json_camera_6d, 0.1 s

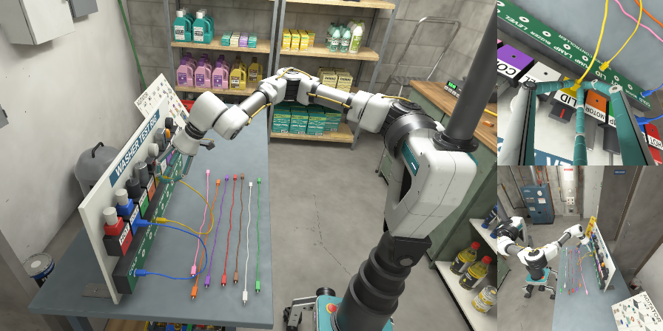R -272 43 922, -56 67 48, -1 57 -82, 4, tips 0 -18 196, 4 1 199, -2 2 199. Base. Camera 783, 6 -82 -57
{"arm": {"position": [-0.272, 0.043, 0.922], "rotation": [0.825, 0.469, 0.315, -0.011, 0.570, -0.821], "gripper": 0.004, "thumb": [0.000, -0.018, 0.196], "index": [0.004, 0.001, 0.199], "middle": [-0.002, 0.002, 0.199]}, "base": [0.000, 0.000, 0.000]}

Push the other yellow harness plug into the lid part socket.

{"arm": {"position": [-0.275, 0.044, 0.923], "rotation": [0.823, 0.470, 0.318, -0.007, 0.569, -0.822], "gripper": 0.021, "thumb": [0.000, -0.035, 0.197], "index": [0.003, 0.001, 0.198], "middle": [-0.003, 0.002, 0.198]}, "base": [0.000, 0.000, 0.000]}
